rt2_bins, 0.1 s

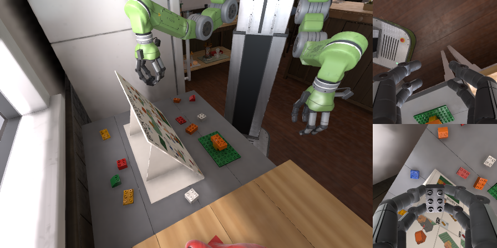R 448 -359 201, 0 -1 -100, 1 100 -1, 25, tips 19 -20 146, 18 21 146, -18 21 146, -18 -20 146. L 449 233 119, -3 0 -100, 94 35 -3, 46, tips 19 31 147, 18 -31 147, -18 -30 146, -18 31 146. Base. Camera 1030 61 559, -68 -32 -66, -39 92 -5

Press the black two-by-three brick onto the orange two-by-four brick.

0 132 147 122 128 128 141 235 128 128 128 128 128 128 128 128 128 128 128 128 128 128 128 128 128 128 163 128 128 128 128 128 128 128 128 128 128 128 128 128 128 128
